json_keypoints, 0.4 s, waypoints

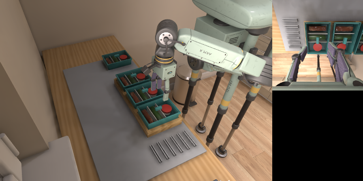R 565 158 183, 0 0 -100, 0 -100 0, 60. Base. Camera 897 640 715, -31 -67 -67, -90 43 0
{"arm": {"points": [565.2, 157.7, 303.2, 564.7, 198.3, 183.4, 565.0, 117.9, 183.1]}, "base": [0.0, 0.0, 0.000]}

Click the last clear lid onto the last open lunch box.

{"done": true}
